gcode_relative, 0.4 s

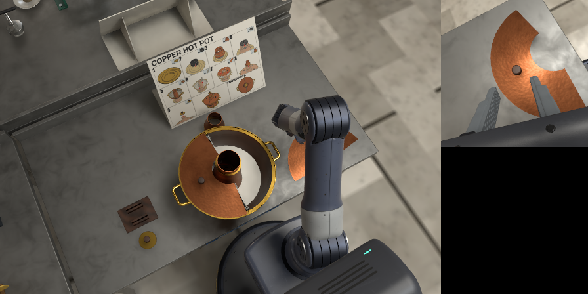R 418 -231 880, -9 -54 -84, -99 16 1, 44. Base. Camera 56 339 2195, 32 -19 -93, -45 -89 3

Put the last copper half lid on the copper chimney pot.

G91 G1 X-4.9 Y-35.3 Z-31.4 A0.5 B-0.2 C-5.7 S44.0
